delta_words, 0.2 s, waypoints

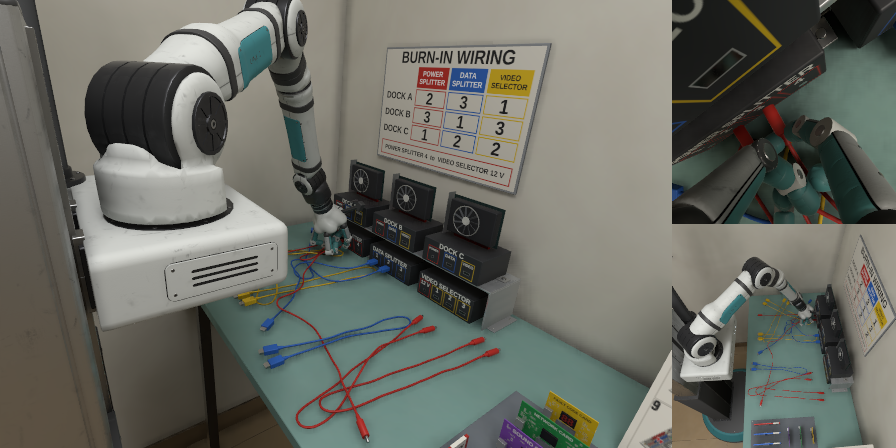R 44 481 1061, 40 88 28, -71 48 -51, 39, tips 0 28 100, 9 2 145, 16 22 108, -16 22 108, -9 1 145. Base. Camera 1305, 2 36 93, 100 -6 0

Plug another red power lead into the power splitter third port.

R left 1 tipaway 0 close 1t500500501i481492491m500500500r500500500l519492491 B500500500
